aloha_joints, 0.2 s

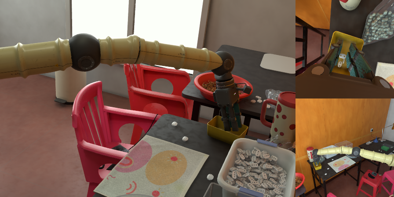R joints 103 9 12 25 -32 -67 -123, 1103 -404 59, 20 -29 -94, -82 -57 0, 22. Torso joints 447. Camera 319 -1402 764, 36 82 -45, 93 -37 7
[1.794, 0.161, 0.210, 0.428, -0.552, -1.163, -2.148, 0.19, 0.447]

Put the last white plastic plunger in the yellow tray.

[1.779, 0.162, 0.207, 0.441, -0.552, -1.133, -2.137, 0.13, 0.448]
